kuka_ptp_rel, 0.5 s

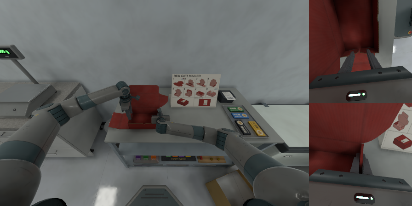R joints 46 21 -83 99 -9 -77 85, 687 -43 38, 84 0 -54, 0 -100 0, 9. L joints 65 34 -76 92 69 -90 -33, 631 189 86, 1 0 -100, -100 -1 -1, 49. Torso joints 791. Base. Head 0 45. Camera 132 0 719, 71 0 -71, 0 -100 0

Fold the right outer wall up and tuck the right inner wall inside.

R: PTP_REL {A1 -1.07, A2 -0.69, A3 -0.27, A4 -2.92, A5 -1.24, A6 2.19, A7 0.95}
R: GRIP(8.0)
L: PTP_REL {A1 0.03, A2 -0.25, A3 -0.02, A4 -0.73, A5 0.10, A6 0.10, A7 -0.45}
L: GRIP(49.6)
